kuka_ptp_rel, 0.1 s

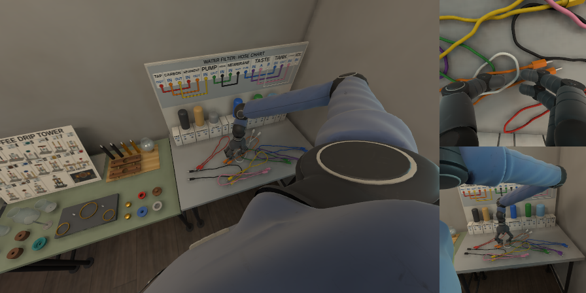R joints 61 69 -93 110 -64 -20 53, 551 -480 39, 0 -1 -100, 29 96 -1, 25, tips 0 -24 158, 15 23 160, -15 23 160. Torso joints 875. Base. Head -34 52. Camera 117 -52 904, 51 -35 -79, -57 -82 0

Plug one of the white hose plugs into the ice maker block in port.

PTP_REL {A1 -0.01, A2 0.13, A3 -0.10, A4 0.10, A5 0.12, A6 0.00, A7 -2.03}
GRIP(25.2)
